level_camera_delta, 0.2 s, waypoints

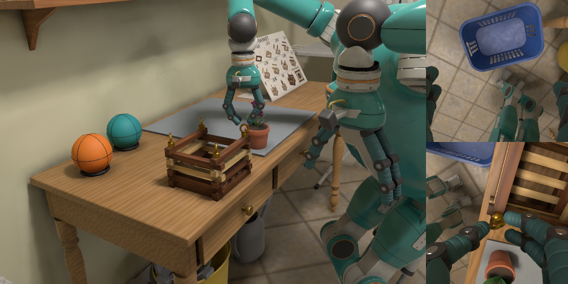R 67 339 962, 0 100 0, -96 0 27, 16, tips 0 -17 145, 12 16 146, -12 16 146. L 203 295 538, 0 100 0, -62 0 79, 126, tips 0 75 145, 12 -74 147, -12 -74 147. Base. Camera 514, -2 39 92, 100 5 0

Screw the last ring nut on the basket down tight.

R503500499500440500503t500499500i500502501m500502501 L500500500 B500500500
